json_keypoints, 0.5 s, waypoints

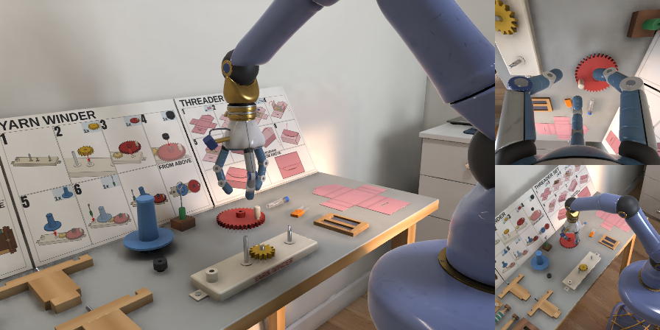R 531 -62 97, -1 0 -100, 73 -68 -1, 54, tips 0 -35 146, 31 18 147, -30 17 146. Base. Camera 80 646 378, 51 -82 -26, -85 -52 -3
{"arm": {"points": [532.0, -62.1, 217.4, 503.9, -36.7, 97.7, 557.8, -86.7, 97.0], "thumb": [0.0, -34.6, 146.2], "index": [30.7, 17.7, 146.9], "middle": [-29.8, 17.1, 146.0]}, "base": [0.0, 0.0, 0.000]}

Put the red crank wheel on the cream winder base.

{"arm": {"points": [572.5, -105.7, 190.4, 548.9, -76.9, 70.5, 596.4, -133.3, 70.3], "thumb": [0.0, -34.2, 146.2], "index": [30.5, 17.8, 147.0], "middle": [-29.9, 16.5, 146.0]}}
